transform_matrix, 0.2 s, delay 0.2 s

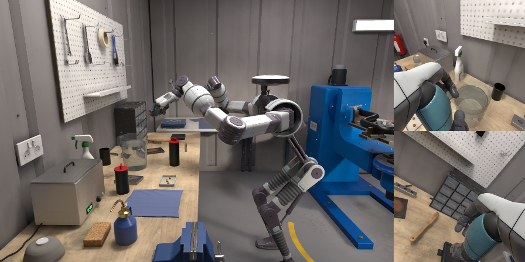R 642 -273 1172, 26 -6 -96, 95 -17 27, 26, tips 22 35 154, 30 81 155, 6 81 154. L 859 238 1192, 40 -28 -87, -57 -82 0, 16, tips 24 -33 133, 26 -84 135, 8 -54 93. Base. Camera 638 1820 1472, -1 -97 -23, -100 1 -1
right matrix: 0.183 0.948 0.259 0.642 0.983 -0.174 -0.058 -0.273 -0.010 0.266 -0.964 1.172; gripper: 0.026; thumb: 0.022 0.035 0.154; index: 0.030 0.081 0.155; middle: 0.006 0.081 0.154
left matrix: 0.713 -0.573 0.404 0.859 -0.498 -0.819 -0.284 0.238 0.494 0.001 -0.870 1.192; gripper: 0.016; thumb: 0.024 -0.033 0.133; index: 0.026 -0.084 0.135; middle: 0.008 -0.054 0.093
base: 0.000 0.000 0.000

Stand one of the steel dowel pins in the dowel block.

right matrix: 0.183 0.948 0.259 0.642 0.983 -0.174 -0.058 -0.273 -0.010 0.265 -0.964 1.172; thumb: 0.022 0.036 0.153; index: 0.030 0.082 0.155; middle: 0.006 0.082 0.155
left matrix: 0.713 -0.573 0.404 0.859 -0.498 -0.819 -0.284 0.238 0.494 0.001 -0.870 1.191; thumb: 0.024 -0.032 0.134
base: 0.018 -0.054 -0.016
